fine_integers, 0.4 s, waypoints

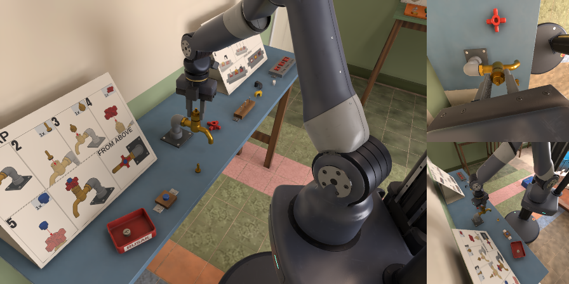R 369 -358 132, 0 1 -100, -95 31 0, 30. Camera 352 394 686, -4 -75 -66, -100 1 6
36895,-35829,13202,-18404,25423,79,2988

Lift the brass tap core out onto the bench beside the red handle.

36920,-35789,13334,-27277,15499,-95,0
